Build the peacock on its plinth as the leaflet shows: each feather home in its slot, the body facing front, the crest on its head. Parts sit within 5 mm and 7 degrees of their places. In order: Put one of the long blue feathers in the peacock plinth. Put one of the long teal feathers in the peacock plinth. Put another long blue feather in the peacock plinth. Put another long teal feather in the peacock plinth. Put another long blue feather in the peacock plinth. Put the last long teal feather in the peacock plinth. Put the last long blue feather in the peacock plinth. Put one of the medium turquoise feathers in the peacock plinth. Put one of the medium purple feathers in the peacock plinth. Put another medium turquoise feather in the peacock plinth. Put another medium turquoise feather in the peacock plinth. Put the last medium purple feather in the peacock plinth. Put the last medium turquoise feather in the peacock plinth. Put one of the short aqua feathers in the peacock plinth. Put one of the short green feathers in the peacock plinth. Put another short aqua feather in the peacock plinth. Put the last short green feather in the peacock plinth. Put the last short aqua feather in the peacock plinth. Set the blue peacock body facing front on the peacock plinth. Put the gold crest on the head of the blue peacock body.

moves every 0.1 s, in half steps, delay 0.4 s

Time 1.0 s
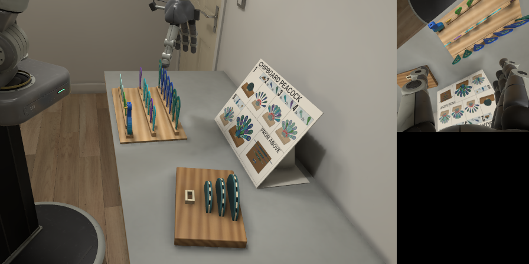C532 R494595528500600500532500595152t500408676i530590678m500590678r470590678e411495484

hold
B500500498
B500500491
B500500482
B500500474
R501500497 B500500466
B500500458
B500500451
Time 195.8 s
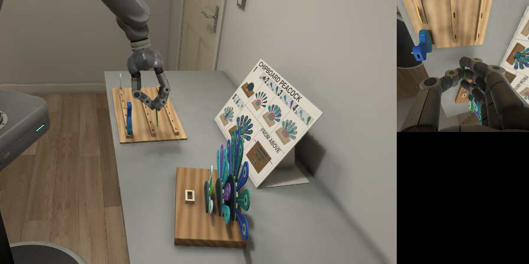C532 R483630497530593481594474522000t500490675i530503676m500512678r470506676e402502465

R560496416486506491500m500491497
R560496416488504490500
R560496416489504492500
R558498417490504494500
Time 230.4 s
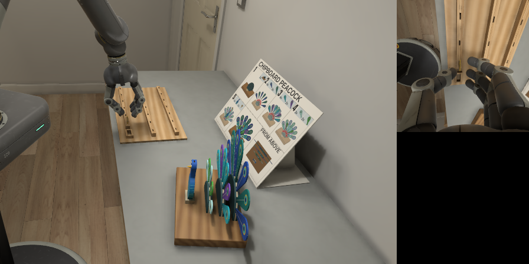C532 R455650521517598504595482526019t500474676i530518678m500517678r470518678e406505469

R500508500i500501500m500501500r500501500
R498522501i500503501m500502501r500503501
R498530501t500500501
R500532500502500499500t500499500i500499500m500500501r500500501
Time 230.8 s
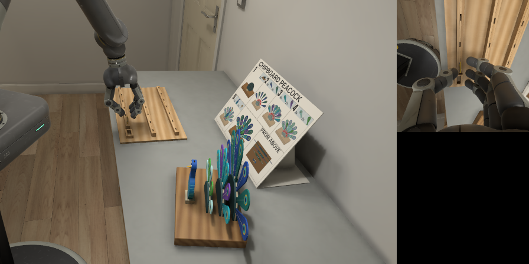C532 R455650521518598505595482526012t500480675i530515678m500515677r470515678e406505469

R499524498t500504500i500495500m500495500r500495500
R499512498
Ri500495500m500494500r500494500
R500502500t500504501i500495500m500494500r500494500
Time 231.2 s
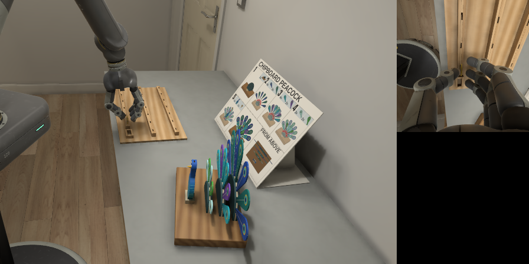C532 R454655522518598505595482526014t500480676i530517678m500517678r470517678e407507472

Rt500504501i500495500m500495500r500494500
R500498500t500504501i500495500m500495500
R500488500t500501500i500499500m500499500r500499500
R499476498t500504498i500499499m500497498r500498499
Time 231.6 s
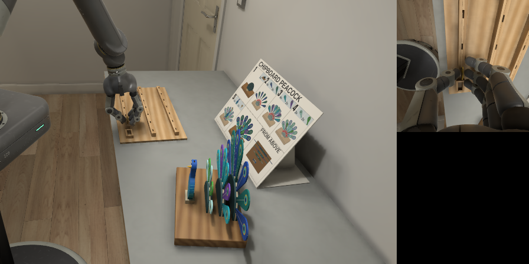C532 R454658521518598506595481526005t500483675i530512678m500512678r470512678e408508473

R503462494t500507496i500498498m500495497r500497498
R510452484t500509495i500496498m500494497r500496498
R523450463t500508496
R536452440500502500500m500492497r500497499
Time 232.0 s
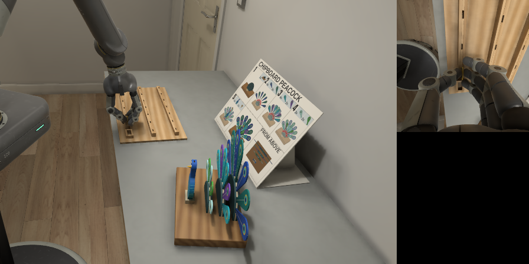C532 R454656522518598506595481526001t500485677i530508678m500509679r470507678e407507472

R546454424500506500500
R549460418498506501500
R552464418498506501500
R554466417498508501500
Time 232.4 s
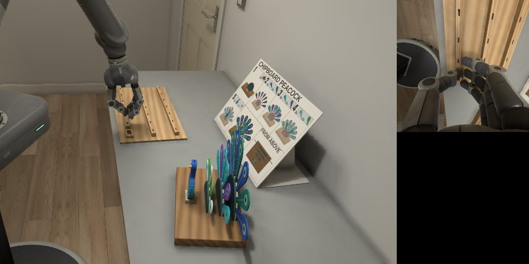C532 R458646516518598506595481525000t500488675i530505676m500510678r470504677e406501461

R553468416498508501500
R550470415498508501500
R551470417499508498500
R553470416499508498500
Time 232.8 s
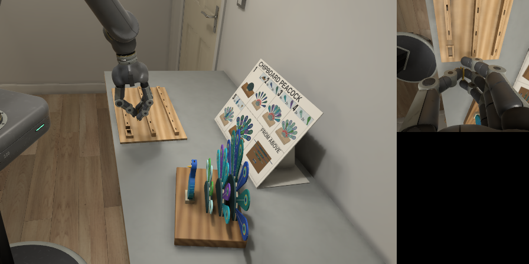C532 R469637498518598505596481521000t500488675i530504676m500509678r470503676e407496448

R553470416498508501500
R553470416498508501500
R553472416500508500500
R554472413500506500500
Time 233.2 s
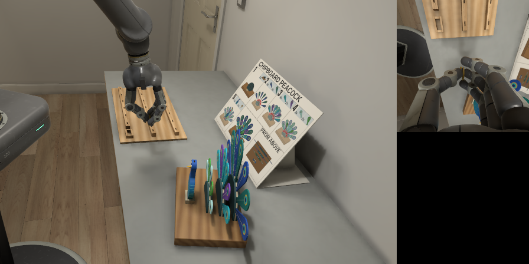C532 R481630479519598504597481515000t500488675i530504676m500510678r470502676e406494439

R554474413498506501500
R553474416497508499500
R553476416
R551478417500506500500
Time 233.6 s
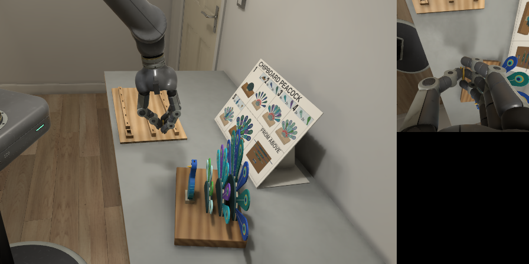C532 R492624460518598503598482510000t500488675i530504676m500510678r470502676e408493433

R548482423500506500500
R541488436
R529498453499502498500
R520506469
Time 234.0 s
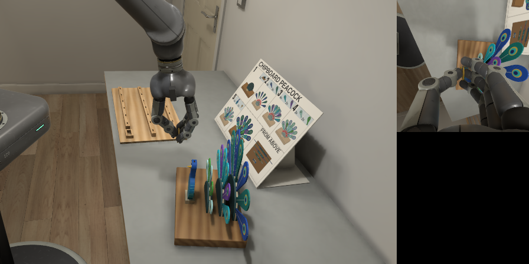C532 R504618441518598501598482506000t500488675i530504676m500510678r470502676e412494430

R510508484
hold
hold
hold
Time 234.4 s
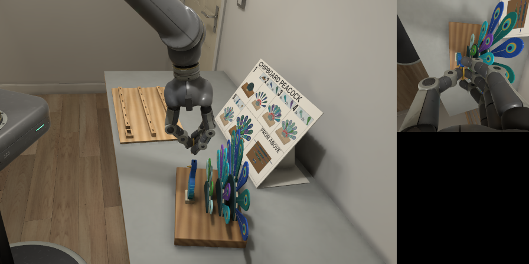C532 R512616428518598501598482503000t500488675i530504676m500510678r470502676e417495428

hold
R500502500t500506498m500491496
R500504500
R500508500501502497500
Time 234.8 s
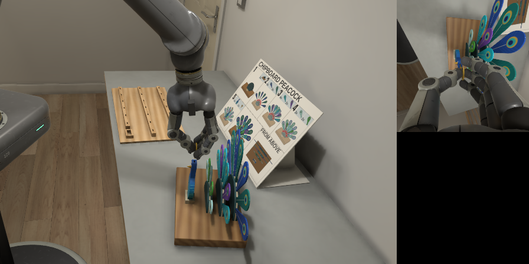C532 R513617427518598501598481503000t500488675i530504676m500510678r470502676e417495428

R500510500
R500510500
R502508499e505502509
R500508500
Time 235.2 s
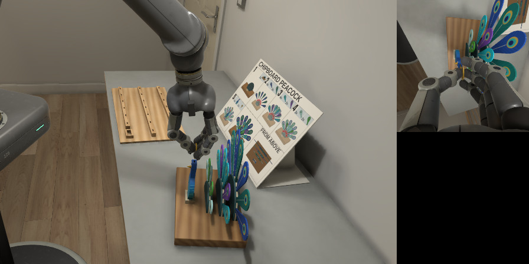C532 R513618427519598501598481502000t500488675i530504676m500509678r470502676e417496428

R498508501
R499510498
R502510499
R500508500
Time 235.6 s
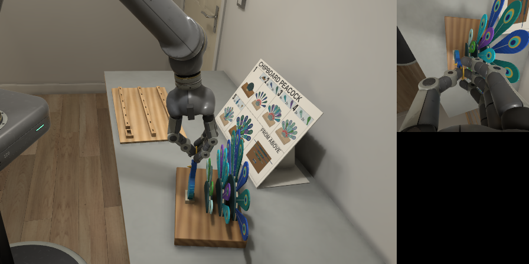C532 R513620427520598501598480502000t500488675i530504676m500509678r470502676e418496430

R500508500
R500510500
hold
hold
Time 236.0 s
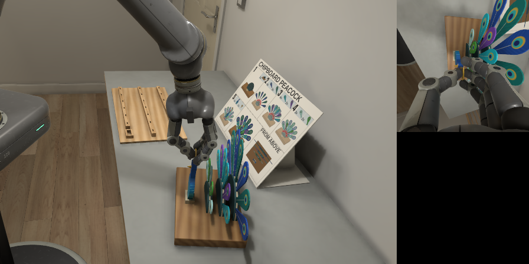C532 R513622427520598501598480502000t500488675i530504676m500509678r470502676e419496430

R498502501
hold
R500502500t500505498m500492497
Rt500502499m500497499
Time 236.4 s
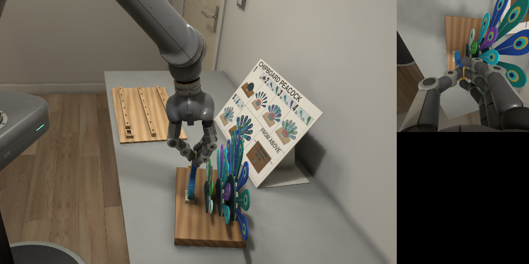C532 R513623427520598501598480502000t500488675i530504676m500509678r470502676e420497430

R502502499t500499500i500501500m500501500r500501500
Rt500498500i500502500m500502500r500502500
R500502500t500496500i500504500m500503500r500504500
R498500501t500495500i500505500m500504500r500505500
R496498500t500494500i500509501m500505500r500511501
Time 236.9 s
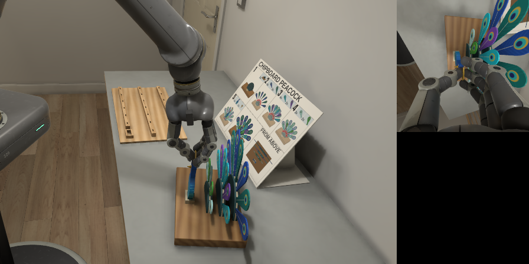C532 R513623427520598501598480502000t500488675i530504676m500510678r470502676e420497430

R497488499t500497501i500509502r500510502
R497474499t500498501r500508502
R488462499i500504501r500505501
R478452498t500497500i500505500m500503499r500505500
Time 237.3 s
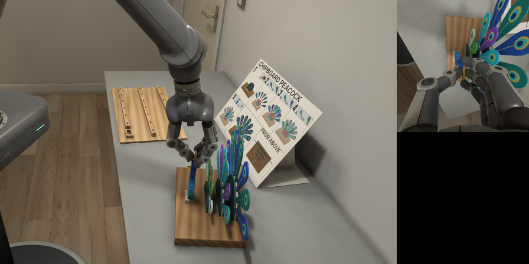C532 R513624427520598501598480502006t500484675i530508676m500514678r470506676e420497430

R462440497t500489500i500512500m500511500r500513500
R449432497t500486500i500514500m500514500r500514500
R441432499
R440436498m500506500
